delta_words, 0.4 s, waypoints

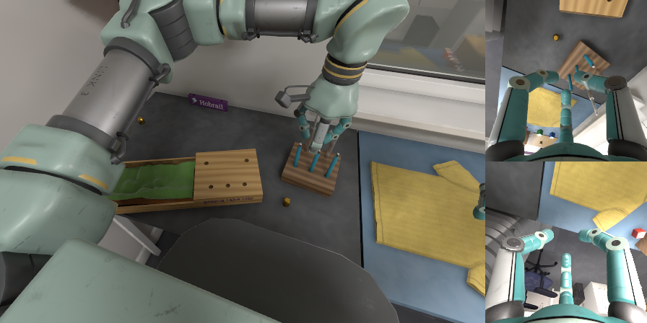R 396 309 126, 0 100 0, 87 0 -49, 44, tips 0 -30 147, 26 15 147, -26 15 147. L 155 338 322, -1 100 0, -65 0 76, 28, tips 0 22 145, 18 -11 144, -19 -11 144. Base. Head 19 52. Camera 559, 0 79 62, 100 0 0

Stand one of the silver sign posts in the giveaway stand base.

R right 0 open 1t500500500i500500500m500500500 L right 45 up 1 away 129 ccw 9 tipright 1 open 9t500504502i505498503m496498503 B500500500
